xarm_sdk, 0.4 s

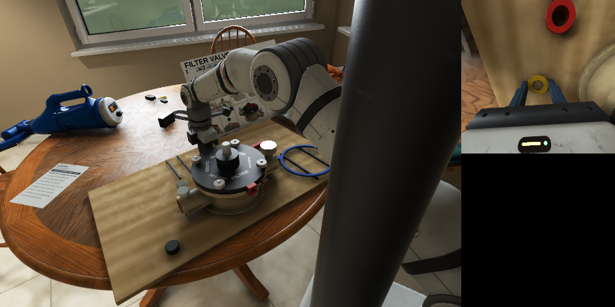R 296 648 24, 0 1 -100, -40 -92 -1, 43. Base. Camera -214 145 529, 64 51 -57, 56 -82 -10
arm.set_servo_cartesian([296.5, 647.9, 24.3, -179.7, 0.4, -23.6])
arm.set_gripper_position(330)
base.move(0.0, 0.0, 0.0)

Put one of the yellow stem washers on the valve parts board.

arm.set_servo_cartesian([296.5, 648.0, 23.0, -179.8, 0.4, -23.7])
arm.set_gripper_position(423)
